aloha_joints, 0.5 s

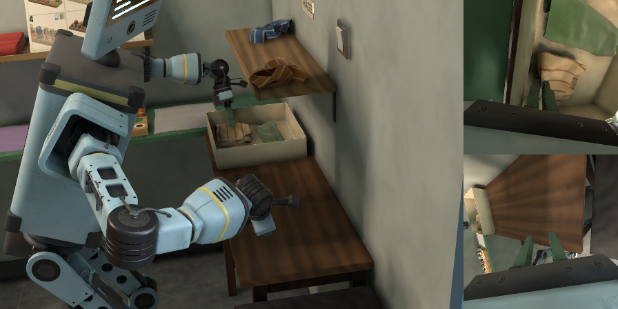R joints 78 77 -67 117 -76 52 23, 441 -279 131, 20 60 -78, 15 -80 -58, 31. L joints 57 71 -40 68 -78 76 -13, 464 560 40, 14 -39 -91, 0 -92 39, 8. Torso joints 433. Base. Camera 252 -1578 994, 8 89 -45, 99 -13 -8
[0.999, 1.240, -0.706, 1.179, -1.362, 1.331, -0.235, 0.07, 1.355, 1.348, -1.162, 2.039, -1.334, 0.899, 0.407, 0.28, 0.433, 0.000, 0.000, 0.000]

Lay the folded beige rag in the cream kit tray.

[1.012, 1.231, -0.709, 1.158, -1.374, 1.345, -0.249, 0.10, 1.355, 1.348, -1.162, 2.039, -1.334, 0.899, 0.407, 0.28, 0.433, 0.000, 0.000, 0.000]
